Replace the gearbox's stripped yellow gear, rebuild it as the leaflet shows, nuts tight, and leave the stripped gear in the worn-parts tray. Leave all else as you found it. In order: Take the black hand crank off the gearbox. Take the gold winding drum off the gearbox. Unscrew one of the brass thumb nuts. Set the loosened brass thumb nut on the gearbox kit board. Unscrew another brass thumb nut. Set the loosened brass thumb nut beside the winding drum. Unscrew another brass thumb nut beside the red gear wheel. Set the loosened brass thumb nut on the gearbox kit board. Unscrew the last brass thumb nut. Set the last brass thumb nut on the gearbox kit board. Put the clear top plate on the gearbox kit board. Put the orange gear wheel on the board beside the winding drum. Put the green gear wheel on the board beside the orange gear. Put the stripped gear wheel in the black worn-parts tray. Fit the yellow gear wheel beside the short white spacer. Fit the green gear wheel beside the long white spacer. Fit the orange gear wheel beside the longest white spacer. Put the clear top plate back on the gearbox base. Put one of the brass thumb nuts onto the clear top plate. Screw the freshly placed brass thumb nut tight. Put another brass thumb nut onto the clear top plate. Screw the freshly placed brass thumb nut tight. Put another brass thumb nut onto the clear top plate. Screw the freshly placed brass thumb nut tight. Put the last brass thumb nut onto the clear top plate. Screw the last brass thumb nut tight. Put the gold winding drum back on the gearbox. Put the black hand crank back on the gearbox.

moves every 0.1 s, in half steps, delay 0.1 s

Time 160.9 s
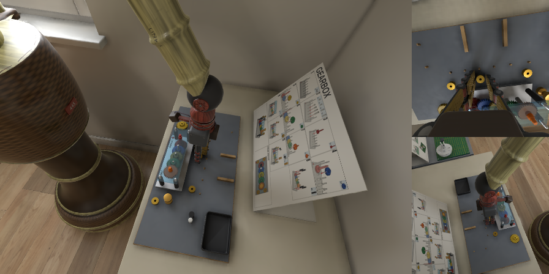C555 R504644332500600500474500404028e444490347

hold
hold
R499486499
R499472499
R497452500
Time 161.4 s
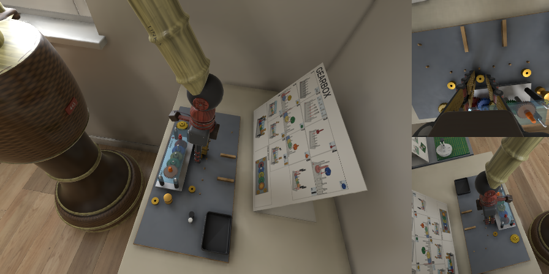C555 R504641331500600500474500404028e443488347

R496438501500502500540
R497430500500508500540
R493436498500518500540
R479454495501550501540
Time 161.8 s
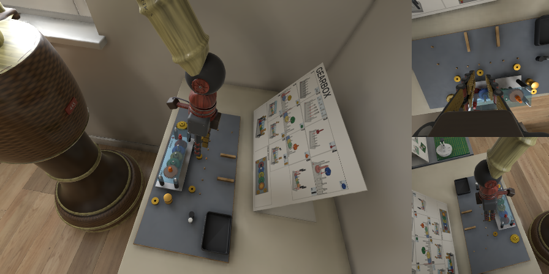C555 R503628331501600500467500406030e438478348

R465472491501582501540
R451490487500600500535
R441498485499608501500
R438502485500610503500
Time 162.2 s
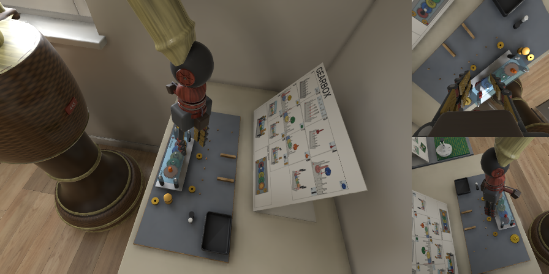C555 R494625329500600500414500450062e432472346

R447502486500606500500
R461502492500586500500
R475500496499562501500
R489498497499532501500
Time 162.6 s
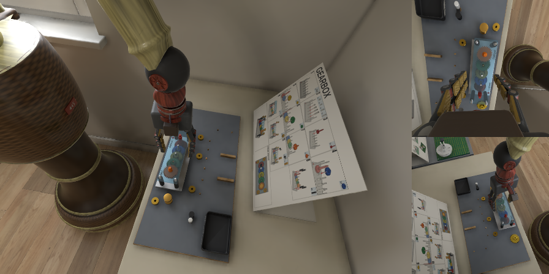C555 R485626327500600500401500513071e429470344

hold
hold
R499496501500500500500
hold
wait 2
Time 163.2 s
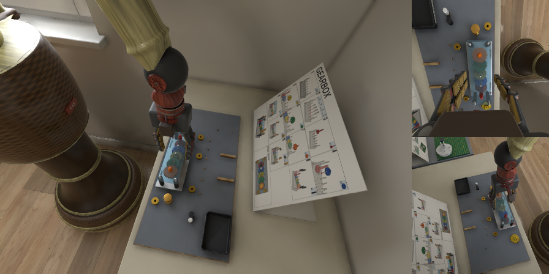C555 R485626326500600500401500517071e429470344

hold
hold
hold
hold
R497496503
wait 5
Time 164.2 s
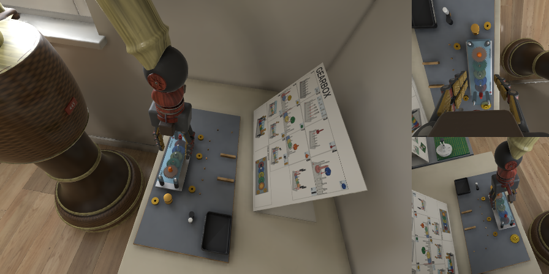C555 R485626327500600500401500517071e429470344

hold
R497502500
R499508499
R499516499
R497520500
R496516501
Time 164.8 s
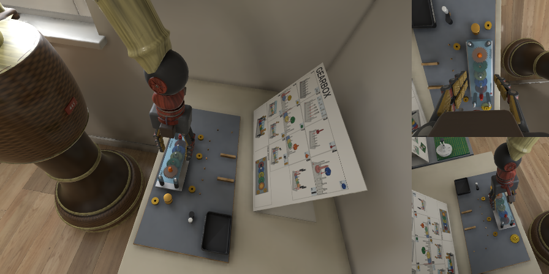C555 R485629326500600500401500517071e431472344

R499508501500500500480
R499502501
hold
R497498500
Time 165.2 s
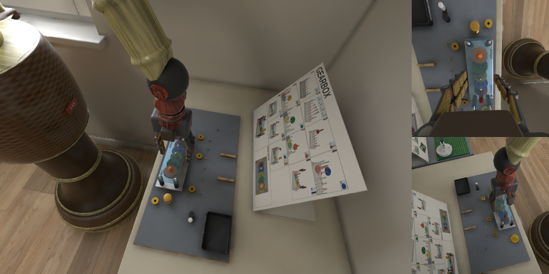C555 R485632326499600500401500517071e431474344

hold
hold
hold
hold
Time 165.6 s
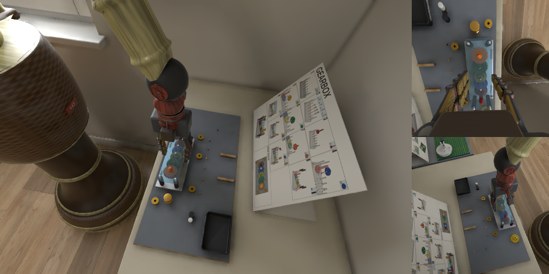C555 R485632326500600500401500517059e431474343

hold
R499496501500500500490
hold
hold
hold
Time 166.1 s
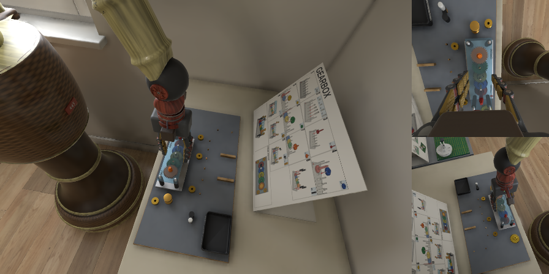C555 R485632327499600500401499517058e431474344

hold
hold
hold
R497488500
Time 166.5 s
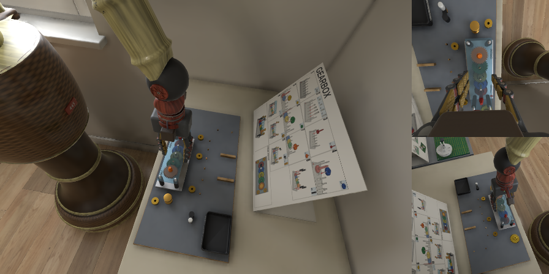C555 R485632326499600500401499517058e431474344

R497476500
R497458500
R499448501
R503456500
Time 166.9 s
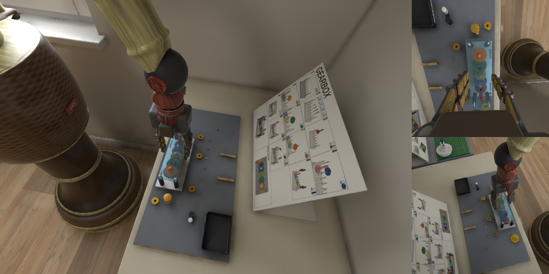C555 R485624326500600500401500517058e428468345

R510472499
R524488497
R541496495
R561498493
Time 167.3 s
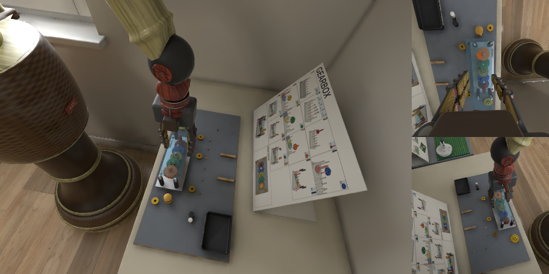C555 R490621326499600500402499517058e430469345

R581496492
R595504490500500497500
R600514488
R590528489
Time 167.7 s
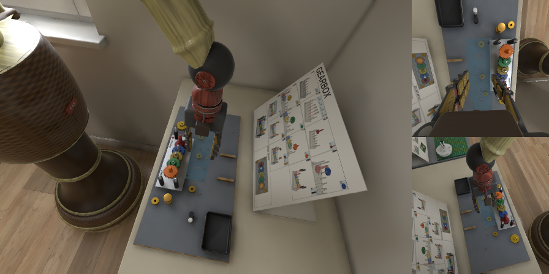C555 R510623324499600500402499517058e439479344

R574540493
R550554496
R531560496
R514558498
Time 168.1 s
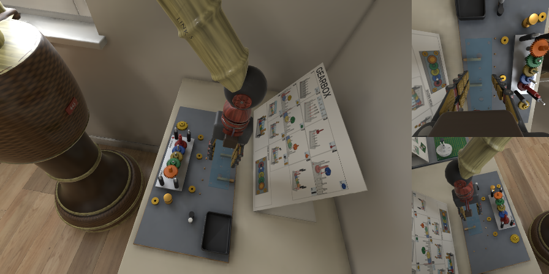C555 R523635322499600500402499517058e448495343

R503546500
R496530501
R497516500
R497506500
